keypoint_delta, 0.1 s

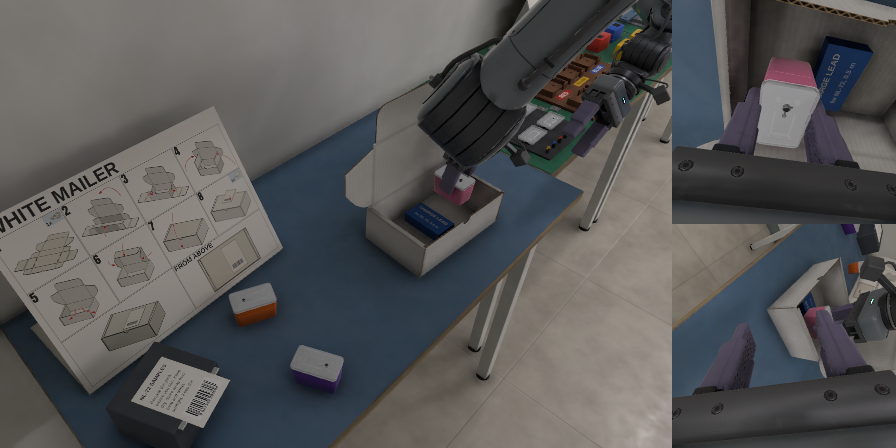R 467 592 875, -63 59 -51, -57 -79 -22, 60. L 239 670 848, -15 98 16, -74 0 -67, 42. Base. Camera 1563, 0 68 73, 100 0 0

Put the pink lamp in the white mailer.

R500500500 L498536501503499505496498499 B500500500
